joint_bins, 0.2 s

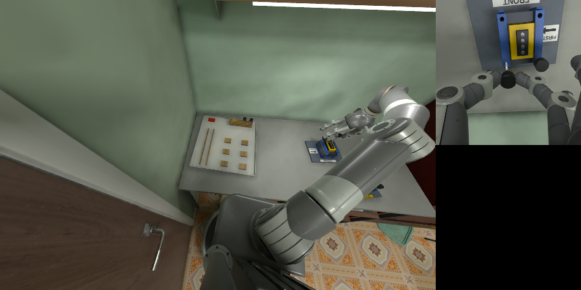R joints 44 63 22 48 -44 87 -147, 669 -412 143, -1 4 -100, -7 100 4, 17, tips 0 -21 175, 30 95 175, 0 19 177, -30 95 175. Torso joints 831. Base. Camera 7 173 835, 52 13 -85, 24 -97 0

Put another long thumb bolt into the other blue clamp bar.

128 129 128 129 128 126 129 3 128 128 128 128 128 128 128 128 128 128 128 128 128 128 128 128
